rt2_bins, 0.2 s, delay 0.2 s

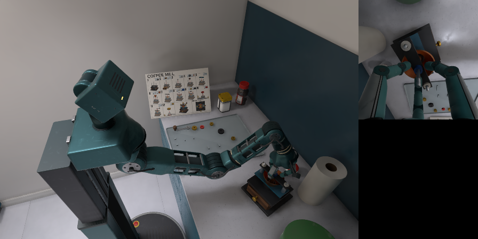R 656 -70 177, 0 1 -100, -84 54 1, 35, tips 0 -28 152, 21 12 153, -21 12 152. Base. Camera 179 -502 991, 12 72 -68, 98 -20 -4

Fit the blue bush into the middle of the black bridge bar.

0 127 134 158 128 128 132 198 128 129 128 128 128 128 128 128 128 128 128 128
